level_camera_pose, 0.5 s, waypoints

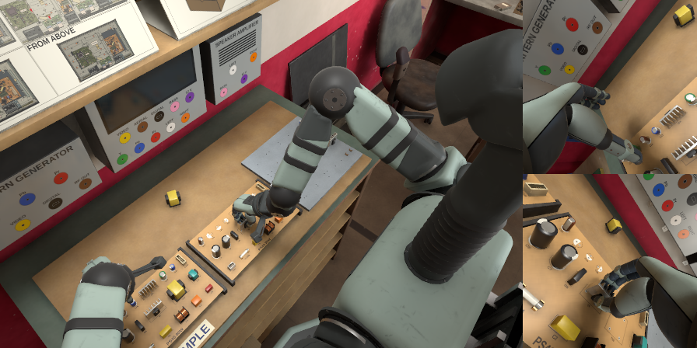R -23 844 515, -2 100 1, -77 -2 63, 11, tips 13 27 104, 20 50 105, 5 50 104, -8 36 47. L -289 748 300, 0 100 0, 75 0 -66, 81, tips 13 10 103, 18 -89 104, 3 -89 105, -11 -90 102. Base. Camera 904, 2 78 63, 100 -3 0
R494711379498600501423498563011t500500500i500500500m500500500r500500500 L428687325500600500575500434081t500500500i500500500m500500500r500500500 B500500500

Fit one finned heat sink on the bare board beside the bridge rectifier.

R494710379498600501423498563000t503516494i499492497m500494498
